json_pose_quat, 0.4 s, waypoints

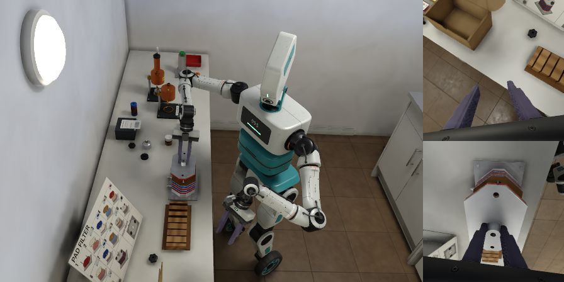R 417 -177 173, 26 31 -91, -77 64 0, 29. L 509 301 204, 41 5 -91, 13 -99 0, 60. Base. Camera 1138 945 1553, -46 -58 -68, -82 56 7
{"right": {"position": [0.417, -0.177, 0.173], "rotation": [0.188, -0.417, 0.885, 0.088], "gripper": 0.029}, "left": {"position": [0.509, 0.301, 0.204], "rotation": [0.013, -0.976, -0.063, -0.208], "gripper": 0.060}, "base": [0.000, 0.000, 0.000]}

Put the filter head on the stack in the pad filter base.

{"right": {"position": [0.414, -0.174, 0.174], "rotation": [0.189, -0.423, 0.882, 0.089], "gripper": 0.000}, "left": {"position": [0.509, 0.301, 0.205]}}
